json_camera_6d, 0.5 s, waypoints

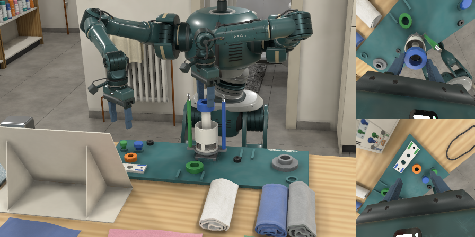R -188 10 1791, 5 92 40, -66 -27 70, 73. L 91 -60 1787, 4 92 40, -44 -34 83, 57. Base. Camera 886, -4 -92 -40
{"right": {"position": [-0.188, 0.010, 1.791], "rotation": [-0.749, 0.295, -0.594, -0.661, -0.270, 0.700], "gripper": 0.073}, "left": {"position": [0.091, -0.060, 1.787], "rotation": [-0.897, 0.210, -0.389, -0.440, -0.344, 0.829], "gripper": 0.057}, "base": [0.000, 0.000, 0.000]}

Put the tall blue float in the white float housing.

{"right": {"position": [-0.188, 0.010, 1.791], "rotation": [-0.749, 0.295, -0.594, -0.661, -0.271, 0.699], "gripper": 0.073}, "left": {"position": [0.092, -0.037, 1.797], "rotation": [-0.897, 0.209, -0.390, -0.441, -0.344, 0.829], "gripper": 0.047}, "base": [0.000, 0.000, 0.000]}
